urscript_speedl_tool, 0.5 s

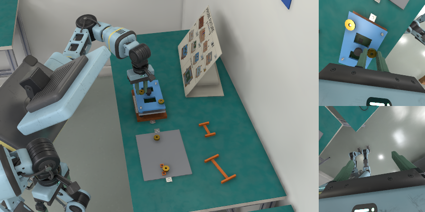R -287 990 620, 0 100 0, -29 0 -96, 110. L -77 1211 1338, 0 100 0, -92 0 -38, 26. Base. Camera 1337, 0 70 72, 100 0 0

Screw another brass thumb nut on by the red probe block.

speedl(in_tool([0.000, 0.000, 0.000, 0.00, 0.00, 0.00]), a=5) # right
rq_move(0) # right
speedl(in_tool([-0.177, -0.024, -0.005, 0.00, 0.00, -0.65]), a=5) # left
rq_move(255) # left
set_base([0.000, 0.000, 0.000])
